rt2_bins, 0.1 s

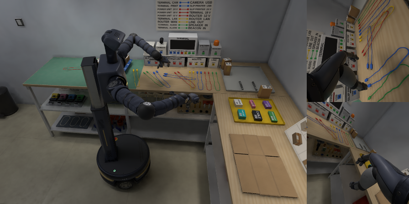R 580 -215 168, 23 21 -95, 72 62 31, 64, tips 15 7 124, 24 86 126, 7 87 126, -10 40 66, -21 39 60. L 470 373 169, -13 49 -86, -97 -25 0, 86, tips 15 4 124, 24 -98 125, 6 -98 126, -10 -40 66, -22 -39 60. Base. Camera 185 -1299 1091, 8 78 -62, 99 -13 -3

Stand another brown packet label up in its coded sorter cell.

0 128 129 128 128 128 128 84 128 128 128 128 128 128 128 128 128 128 128 128 128 128 128 128 128 128 128 128 128 25 128 128 128 128 128 128 128 128 128 128 128 128 128 128 128 128 128 120
